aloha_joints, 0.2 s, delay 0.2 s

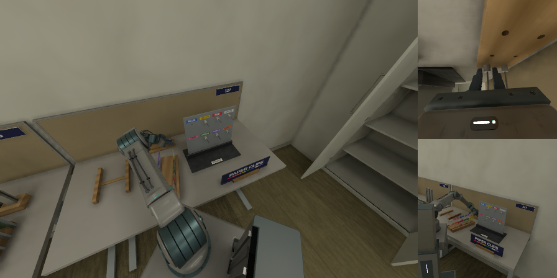R joints 30 74 -16 59 -43 53 -65, 498 -546 39, -38 -64 -66, 86 -51 0, 22. Torso joints 610. Base. Head -69 43. Camera -47 72 787, 26 -69 -68, -94 -35 0
[0.520, 1.298, -0.284, 1.026, -0.745, 0.925, -1.138, 0.20, 0.610, 0.000, 0.000, 0.000, -1.210, 0.747]

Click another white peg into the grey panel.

[0.523, 1.302, -0.284, 1.022, -0.745, 0.922, -1.139, 0.18, 0.610, 0.000, 0.000, 0.000, -1.207, 0.747]
